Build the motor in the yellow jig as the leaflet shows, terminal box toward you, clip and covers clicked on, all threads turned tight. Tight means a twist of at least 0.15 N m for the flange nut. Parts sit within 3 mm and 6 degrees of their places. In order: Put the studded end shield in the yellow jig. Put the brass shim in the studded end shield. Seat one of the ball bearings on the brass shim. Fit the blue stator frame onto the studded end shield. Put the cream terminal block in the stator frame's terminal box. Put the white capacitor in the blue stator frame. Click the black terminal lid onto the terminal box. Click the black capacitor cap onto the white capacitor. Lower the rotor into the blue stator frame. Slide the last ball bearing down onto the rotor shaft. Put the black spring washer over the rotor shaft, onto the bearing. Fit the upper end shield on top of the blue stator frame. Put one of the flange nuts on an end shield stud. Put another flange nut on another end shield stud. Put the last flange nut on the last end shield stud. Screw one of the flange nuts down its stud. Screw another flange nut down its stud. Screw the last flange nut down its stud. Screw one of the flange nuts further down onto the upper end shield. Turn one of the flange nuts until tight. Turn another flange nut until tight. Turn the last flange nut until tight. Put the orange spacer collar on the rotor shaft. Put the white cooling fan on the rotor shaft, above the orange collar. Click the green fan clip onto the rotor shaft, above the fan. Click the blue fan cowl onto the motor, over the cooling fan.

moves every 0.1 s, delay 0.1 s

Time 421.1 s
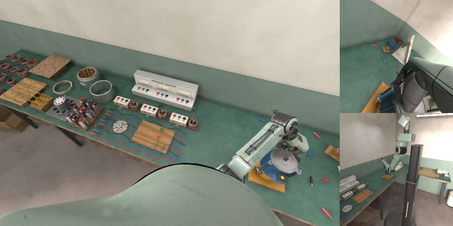C554 R648686326505600499596495472000t519544629i525567631m508554576r486552568e549648278 E519554

R499502499499514501500
R499502499499514500500t510530479m500500499
R499502499500509500500
hold
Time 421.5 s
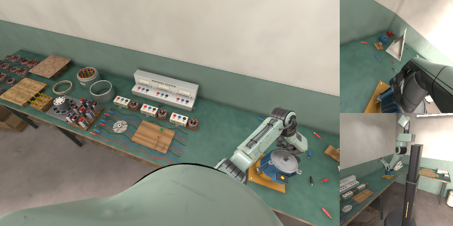C554 R648686326504600498589495454000t518544629i525567631m508554576r486552568e551645282 E519554

hold
R498503499500507501500
R498503498500513501500
R498504498500515501500
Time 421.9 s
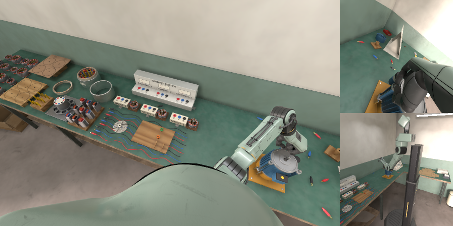C554 R648686326503600498585496448000t519544629i525567631m508554575r486552568e552644284 E519554

R497504499499514500500
R498503499499509500500
R498503498
hold
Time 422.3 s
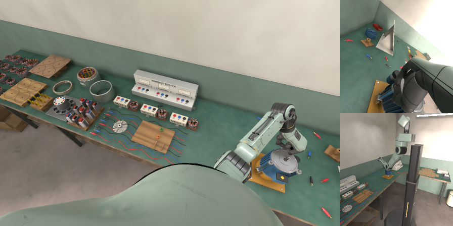C554 R647686326504600497576495435000t519544629i525567631m508554575r486552568e555639288 E519554

hold
R498504498500507501500t511530478i506474480
R497504499500513501500
R497504499500515501500
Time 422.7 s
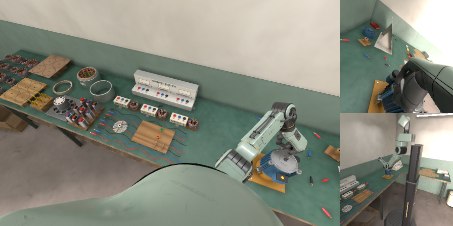C554 R648686326503600497571496430000t519544629i525567631m508554575r486552568e556638289 E519554

R498503499500514501500
R498503499500509501500
hold
hold
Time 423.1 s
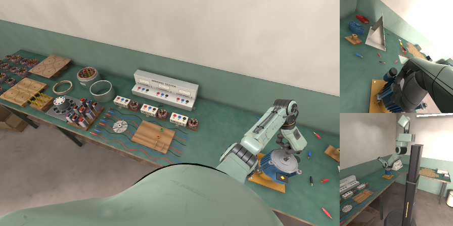C554 R647686326502600497560496420000t521544629i525567631m508554575r486552568e560633293 E519554

R500503501500507500500
R500504502500513500500
R500504502500515500500
R500504502500514500500
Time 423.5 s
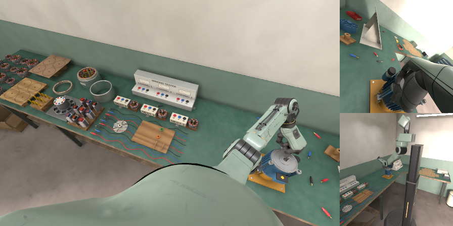C554 R647686326502600496550496413000t520544629i525567631m508554575r486552568e562629295 E519554

R500504501500509500500
hold
hold
R501501501500500500500
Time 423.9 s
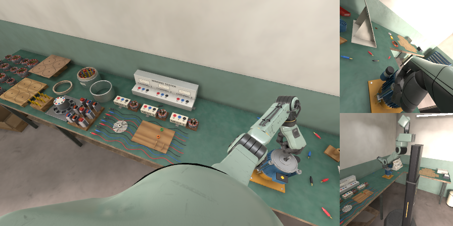C554 R647686326502600496541495409000t520544629i525567631m508554575r486552568e565624298 E519554

hold
hold
hold
R500500500500500500500
Rt511530479
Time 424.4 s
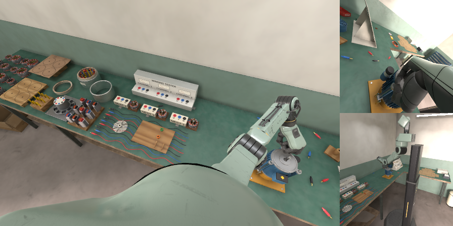C554 R647686326502600496541495409000t520544629i525567631m508554575r486552568e565624298 E519554

hold
hold
hold
hold
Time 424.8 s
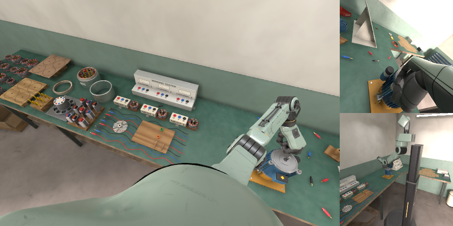C554 R647686326502600496541495409000t522544629i525567631m508554575r486552568e565625297 E519554

Rt508526483i505477484
R502502502t504512494i502489494
R502503502501502501500t500499500i500499500
Ri500501500
Rt500499500
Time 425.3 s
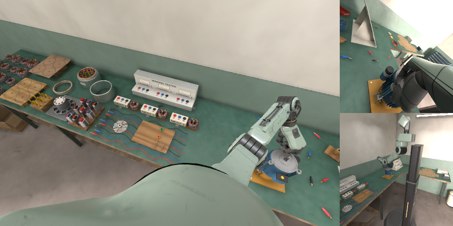C554 R647686326502600497540496408000t521543629i525567631m508554575r486552568e566624298 E519554

Rt501499500i500501500
Rt501498500i500502500
Rt501494500i499507500m500499503r500499502
Ri499508499m500499507r500498506
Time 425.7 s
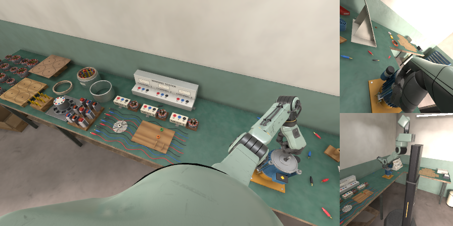C554 R647686326502600497540496408001t522541629i525569631m508554575r486552568e566623298 E519554

Rt501498500i499507500r500499506
Rt500501500m500500507r500499507
Ri499504501m500500507r501499506
Rm500500506r501498505
